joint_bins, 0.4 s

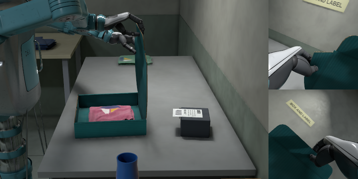R joints 117 18 -112 117 17 -90 112, 569 -31 371, 74 0 -67, 67 1 74, 0, tips 16 47 119, 20 61 123, 4 61 124. L joints 56 55 -61 123 15 -54 132, 560 157 254, 49 -72 -50, -83 -56 1, 0, tips 15 -42 123, 21 -52 125, 8 -56 125. Torso joints 330. Base. Camera 533 -1470 681, 1 94 -35, 100 -2 -1

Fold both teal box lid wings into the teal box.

128 129 129 132 127 125 129 0 128 130 128 128 126 128 128 125 127 128 128 128 128 128 128 128 0 129 128 128 128 128 128 128 129 128 128 128 128 128
